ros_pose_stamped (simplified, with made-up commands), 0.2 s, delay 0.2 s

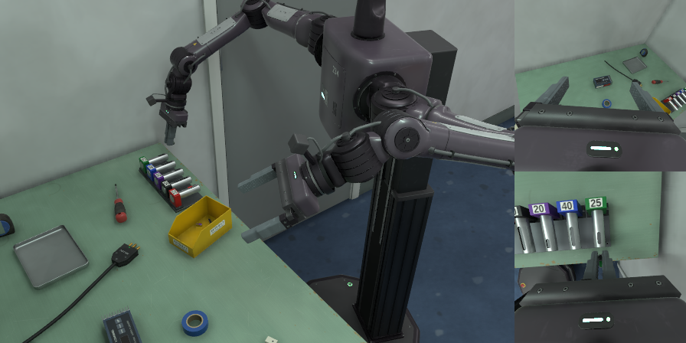R 548 -411 94, 28 12 -95, 39 -92 0, 7. L 430 418 447, 85 -16 -50, -13 -99 9, 110. Base. Camera 547 1085 1021, -16 -79 -59, -98 21 -2
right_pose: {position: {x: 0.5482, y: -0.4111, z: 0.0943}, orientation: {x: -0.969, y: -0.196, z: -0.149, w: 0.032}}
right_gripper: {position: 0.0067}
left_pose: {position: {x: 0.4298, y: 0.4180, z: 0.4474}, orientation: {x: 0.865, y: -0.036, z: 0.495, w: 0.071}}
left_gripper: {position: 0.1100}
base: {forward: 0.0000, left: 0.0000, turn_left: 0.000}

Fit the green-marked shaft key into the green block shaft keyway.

right_pose: {position: {x: 0.5771, y: -0.3991, z: 0.0838}, orientation: {x: -0.978, y: -0.203, z: -0.044, w: 0.010}}
right_gripper: {position: 0.0000}
left_pose: {position: {x: 0.4308, y: 0.4183, z: 0.4469}, orientation: {x: 0.865, y: -0.036, z: 0.496, w: 0.071}}
